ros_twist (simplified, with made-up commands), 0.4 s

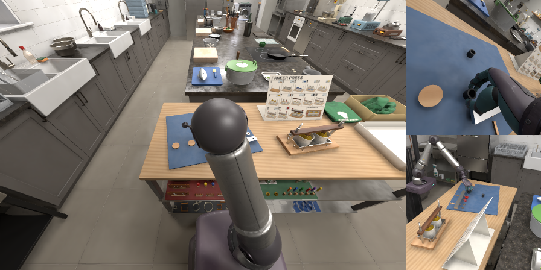R 548 130 881, 0 0 -100, 92 -38 0, 24, tips 15 24 124, 24 63 125, 6 62 126, -10 40 66, -21 39 60. Base. Head 0 48. Camera 21 155 1510, 67 0 -74, 0 -100 0

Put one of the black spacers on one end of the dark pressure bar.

twist: {linear: {x: 0.000, y: -0.001, z: 0.009}, angular: {x: 0.00, y: 0.00, z: 0.00}}
gripper: {position: 0.005}
thumb: {thumb_x: 0.004, thumb_y: 0.035, thumb_z: -0.009}
index: {index_x: -0.003, index_y: -0.020, index_z: -0.004}
middle: {middle_x: -0.002, middle_y: -0.008, middle_z: -0.007}
ring: {ring_x: 0.000, ring_y: -0.001, ring_z: -0.010}
little: {little_x: 0.002, little_y: 0.001, little_z: -0.008}
cmd_vel: {linear: {x: 0.000, y: 0.000}, angular: {z: 0.000}}
head: {pan: 0.00, tilt: 0.00}
